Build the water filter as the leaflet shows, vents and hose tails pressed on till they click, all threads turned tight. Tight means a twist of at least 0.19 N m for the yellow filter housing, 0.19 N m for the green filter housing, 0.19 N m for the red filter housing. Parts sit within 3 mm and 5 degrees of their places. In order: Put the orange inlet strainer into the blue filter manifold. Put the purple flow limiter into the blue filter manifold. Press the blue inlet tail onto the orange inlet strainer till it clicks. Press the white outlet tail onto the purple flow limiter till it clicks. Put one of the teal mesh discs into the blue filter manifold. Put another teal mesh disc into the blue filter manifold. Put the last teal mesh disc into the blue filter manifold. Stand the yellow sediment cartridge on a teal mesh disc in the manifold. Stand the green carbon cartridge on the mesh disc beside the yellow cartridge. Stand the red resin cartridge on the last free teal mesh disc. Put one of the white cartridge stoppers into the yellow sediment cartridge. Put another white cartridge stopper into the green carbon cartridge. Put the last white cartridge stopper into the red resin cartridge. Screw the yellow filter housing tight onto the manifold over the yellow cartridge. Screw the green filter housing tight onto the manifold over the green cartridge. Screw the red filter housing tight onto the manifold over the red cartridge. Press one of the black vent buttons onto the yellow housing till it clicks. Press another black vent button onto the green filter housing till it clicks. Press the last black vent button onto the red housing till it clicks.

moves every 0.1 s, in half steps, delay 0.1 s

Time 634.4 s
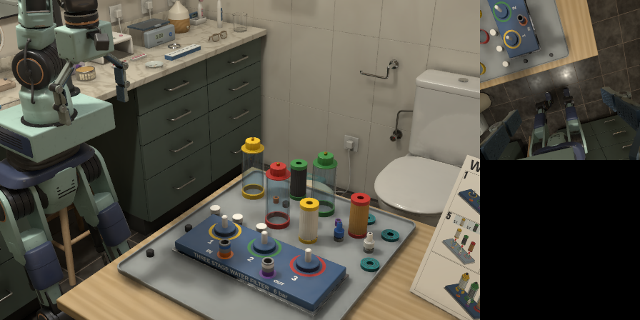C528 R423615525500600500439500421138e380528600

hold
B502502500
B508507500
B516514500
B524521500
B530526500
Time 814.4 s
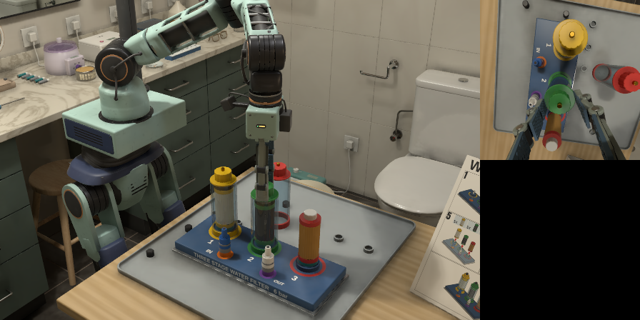C528 R510650508499600500520500598054e497576594

R499454501500496500500e493488501
R500436508500476500500
R505434517500452500503
R507448524500432500500
R508470528501424501500e484468521
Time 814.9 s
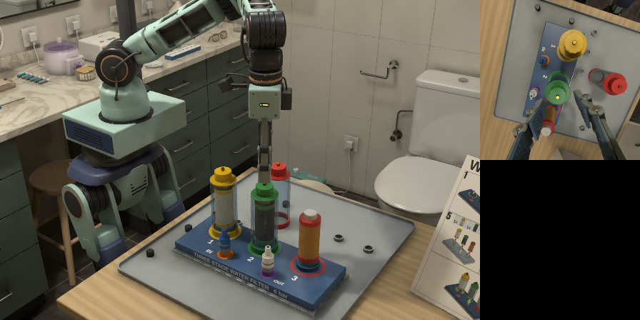C528 R510638510500600500502500600057e494570595

R509484530501418501500e485472522
R509494530500418500500e484472524
R506498530500418500500e483472522
R506500530500416500500e481472521
R508504528500414500500e480472519
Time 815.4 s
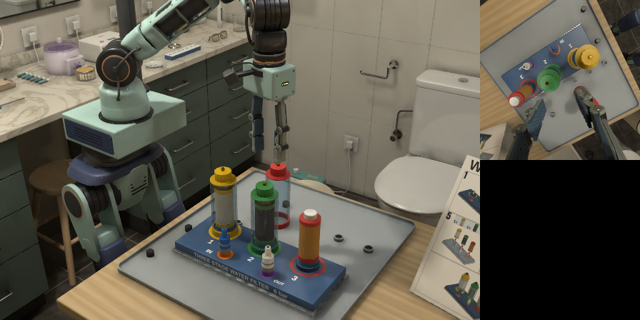C528 R512633518499600500433500575057e490562602

R508506531501418501500e480472517
R509508530501416501500e478472515
R509510530500416500500e477474514
R508510528500416500500e476476512
R506510530500416500500e476476509
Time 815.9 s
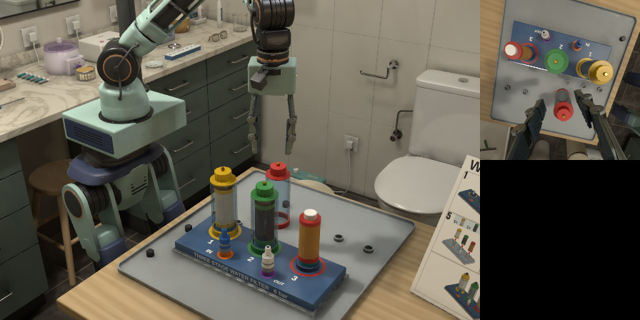C528 R515635526500600500400500505057e484554607

R508510531500416500500e474474508
R508512531500416500500e474476505
R509512530500416500500e476478504
R508514528500418500500e476480501
R508516528500418500500e477482499
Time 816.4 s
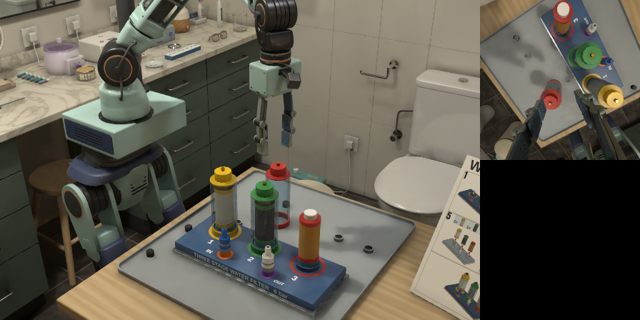C528 R516638534500600500426500432057e477547609

R506518530500418500500e479484498
R508518526500426500500e483486497
R505518523501438501500e487490495
R505518517500452500500e493494496
R503516511500470500500
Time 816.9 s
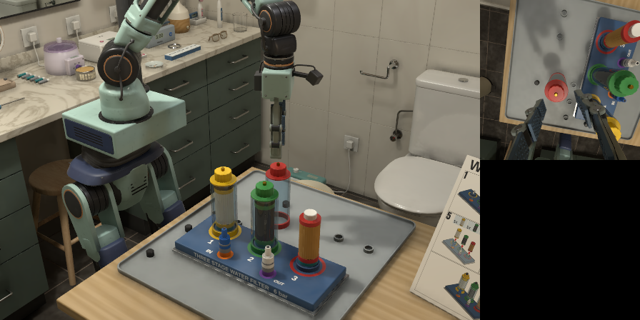C528 R518643542499600500493500400057e471543609

R501512507500484500500
R501508501501494499500
hold
R499500499500500500500
hold
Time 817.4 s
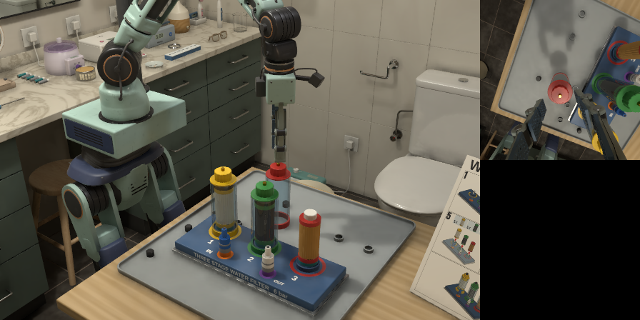C528 R519646543500600501504501400057e471543608

hold
R500518500
R501534501
R501542501
R500538500
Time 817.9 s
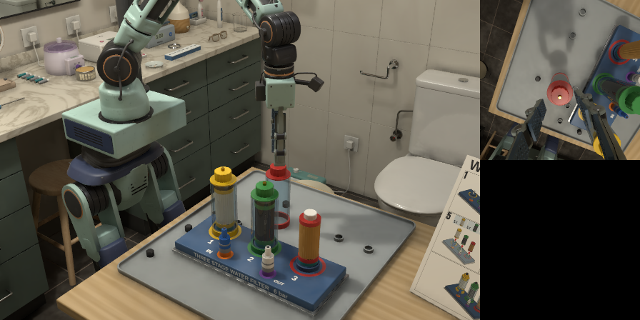C528 R519649543500600501504501400057e472544608

R499530499
R500520500
R500514503
R500508500
hold
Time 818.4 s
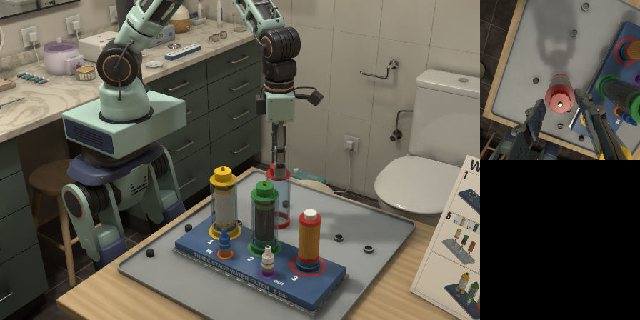C528 R519657543500600501504501400057e475546607

hold
R500500500500500500476
hold
hold
hold
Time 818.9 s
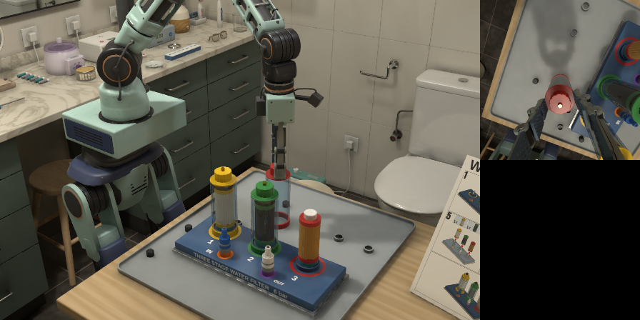C528 R519657543500600501504501400040e475546606

hold
hold
hold
hold
R500478500500498500492
R504454496500494500500e489490508
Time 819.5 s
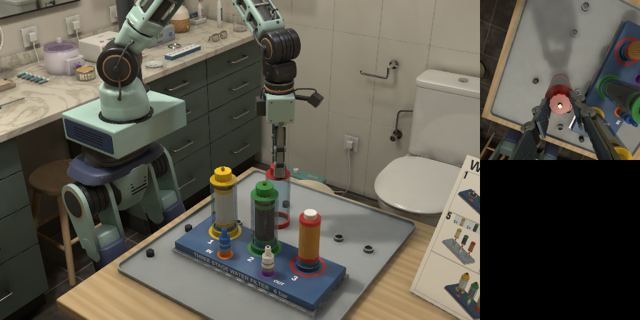C528 R519656543500600501504501400037e474546607

R519434485499480499500
R532428472499462499500
R541426456499446501500
R545428446499436499500
R545432440499430499500
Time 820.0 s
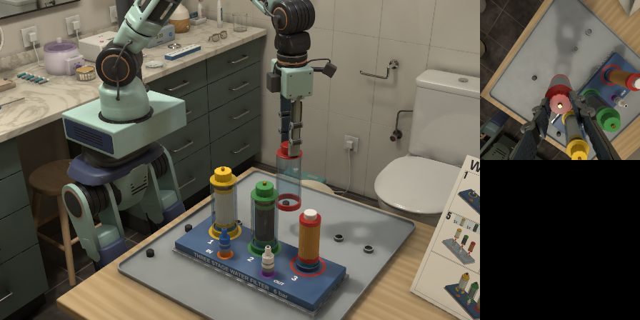C528 R526639536499600500536500407037e473545603

R538432436497424497500e514524445
R531432431497420497500
R524436430496420498500
R514438425496420498500
R505440424496420498500
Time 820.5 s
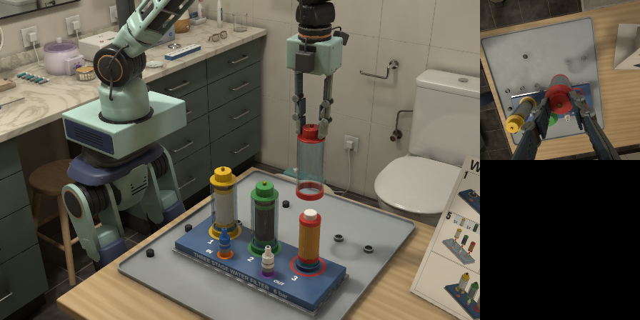C528 R535621518500600499589499454036e476552587

R495446422496420498500
R489454422496420498500
R485470429497428500500
R480486439497440500500
R487504457497460500500
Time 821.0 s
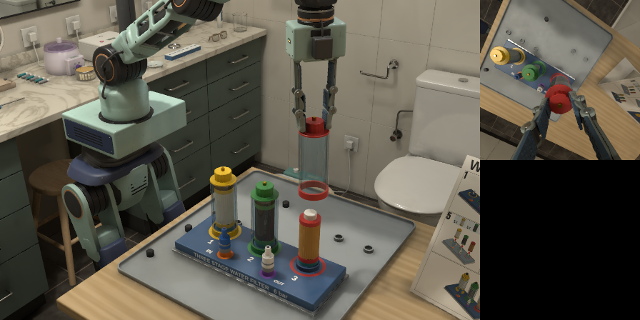C528 R532609498502600498597498523037e475565563

R493516476497478500500
R499516490499490501500
R500508500500496500500
hold
R500500500
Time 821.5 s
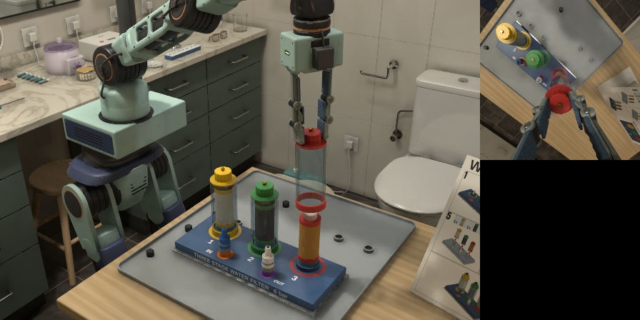C528 R531612493503600498592499538036e474570557

hold
hold
hold
R500510500
R501522499501500501500
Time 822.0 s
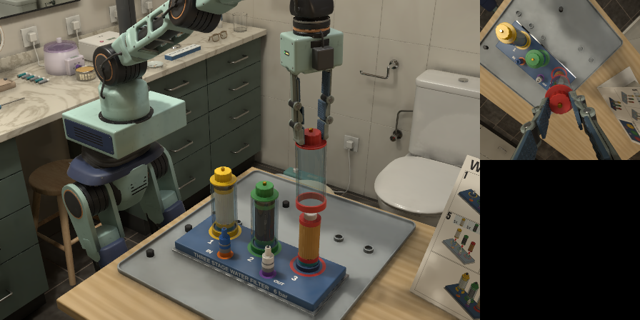C528 R531613493503600497593498538037e474570557

R503534497503500503500
R506544494504500504500
R506560494504500504500
R504574496503500503500
R501586499e518492522
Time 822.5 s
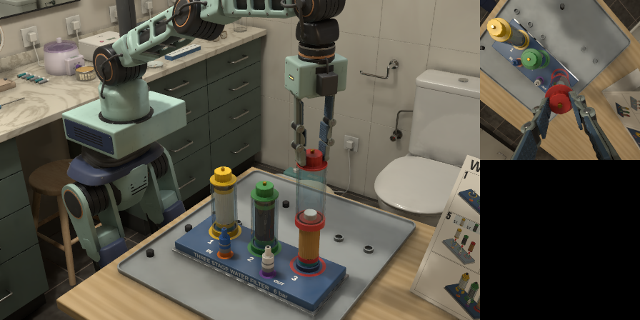C528 R532625492500600501593500538037e476574556

R500586500e518490522
R500576500
R500556500
R500536500
R500522500
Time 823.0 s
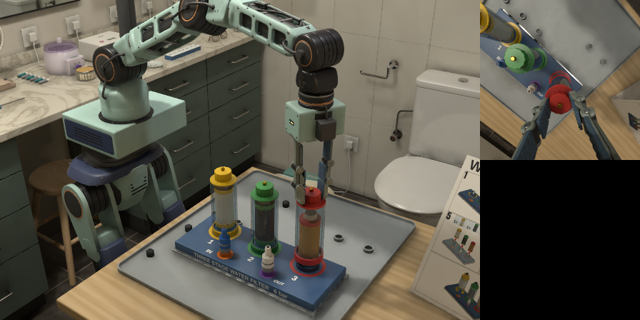C528 R532645492499600501592500538036e479573561

R500512500
R499506501
hold
hold
R500504500501544501500
R500504500501588501500
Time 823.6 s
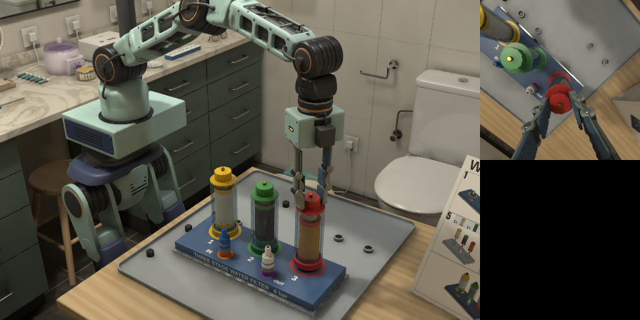C528 R532647492499600500592500538037e479573561

R500504500500602500500
R500504500500604500500
R501504499501606501500e514514509
R501504499501606501500
R501504499500606500500
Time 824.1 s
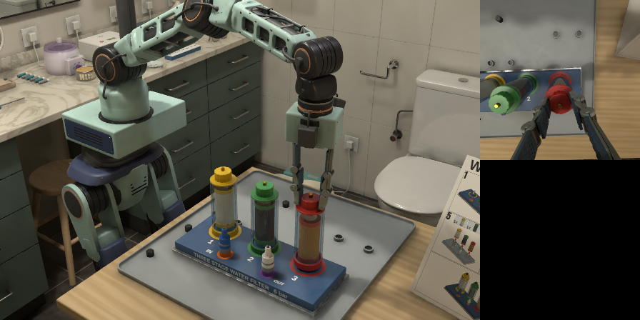C528 R532647492500600501582501443037e482575563

R501504499500604500500
R501504499501604501500
R501504499501606501500
R501504499501604501500e511514509
R501504499500606500500
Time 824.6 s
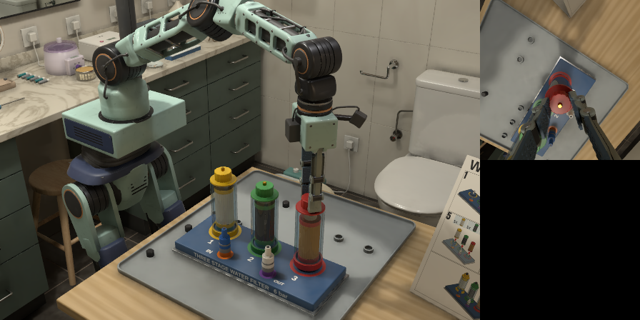C528 R532648492500600501509501400037e484576564

R501504499500606500500
R501504499500606500500
R501504499500606500500
R501504499501604499500
R501504499501606499500e510514504
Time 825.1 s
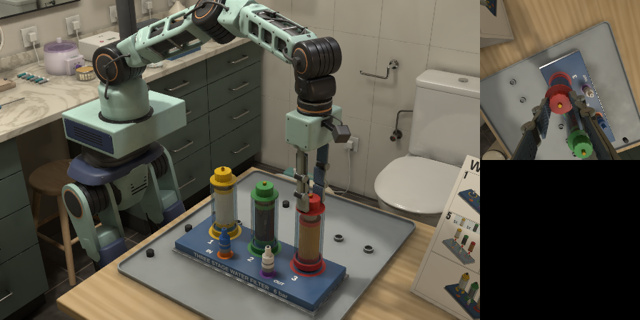C528 R532648492500600500422500437037e486577566

R501504499501604499500
R501504499501606499500
R501504499500604500500
R501504499500604500500
R501504499500606500500
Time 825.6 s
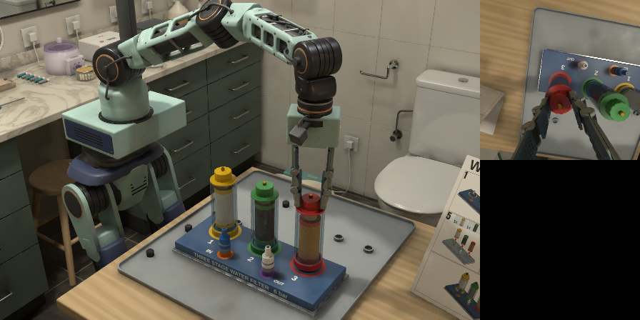C528 R532648492500600500404500529037e488580567

R501504499500606500500e510514504
R501504499500604500500
R501504499500606500500
R501504499500606500500
R501504499500606500500
